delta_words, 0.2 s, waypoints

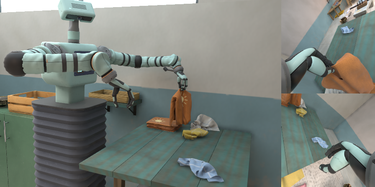R -68 222 1042, 0 100 0, 99 0 11, 31, tips 13 17 104, 18 61 105, 4 61 105. L 269 236 1641, 1 100 -1, -55 2 83, 0, tips 12 -28 104, 18 -39 105, 3 -39 106. Base. Camera 1324, 0 16 99, 100 -3 0

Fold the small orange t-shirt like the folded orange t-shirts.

R right 0 open 1t500500500i500500500m500500501 L right 7 down 1 away 14 tipnear 1 ccw 5 tipright 1t506461478i496525484m502514491 B500500500
